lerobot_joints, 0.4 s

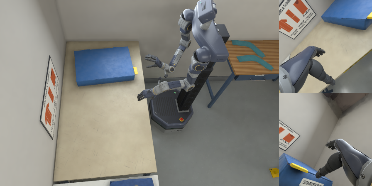R joints -30 -17 -22 78 -130 -82 126, 382 -75 959, 96 -19 -21, 21 -4 98, 96, tips 15 -12 123, 21 106 124, 4 106 125, -13 107 122, -28 104 102. L joints -9 2 31 112 18 -81 -30, 431 269 927, 0 0 -100, -98 17 0, 96, tips 15 12 123, 21 -106 124, 4 -106 125, -13 -107 122, -28 -104 102. Torso joints 676. Base. Camera 734 1174 2462, -14 -52 -84, -99 11 10
{"right_j1.pos": -29.9, "right_j2.pos": -16.7, "right_j3.pos": -22.0, "right_j4.pos": 77.7, "right_j5.pos": -130.4, "right_j6.pos": -82.0, "right_j7.pos": 125.5, "right_grip.pos": 100, "right_thumb_x.pos": 14.8, "right_thumb_y.pos": -12.1, "right_thumb_z.pos": 123.0, "right_index_x.pos": 21.1, "right_index_y.pos": 105.6, "right_index_z.pos": 124.2, "right_middle_x.pos": 3.9, "right_middle_y.pos": 106.3, "right_middle_z.pos": 125.4, "right_ring_x.pos": -12.8, "right_ring_y.pos": 107.0, "right_ring_z.pos": 121.8, "right_little_x.pos": -27.9, "right_little_y.pos": 104.2, "right_little_z.pos": 102.2, "left_j1.pos": -8.7, "left_j2.pos": 2.4, "left_j3.pos": 30.7, "left_j4.pos": 111.5, "left_j5.pos": 17.6, "left_j6.pos": -81.4, "left_j7.pos": -29.9, "left_grip.pos": 100, "left_thumb_x.pos": 14.6, "left_thumb_y.pos": 12.2, "left_thumb_z.pos": 122.8, "left_index_x.pos": 21.0, "left_index_y.pos": -105.8, "left_index_z.pos": 124.1, "left_middle_x.pos": 3.8, "left_middle_y.pos": -106.5, "left_middle_z.pos": 125.2, "left_ring_x.pos": -12.8, "left_ring_y.pos": -106.8, "left_ring_z.pos": 121.8, "left_little_x.pos": -27.9, "left_little_y.pos": -104.2, "left_little_z.pos": 102.3, "t1.pos": 676.1, "forward.pos": 0.0, "left.pos": 0.0, "turn_left.pos": 0.0}

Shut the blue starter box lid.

{"done": true}
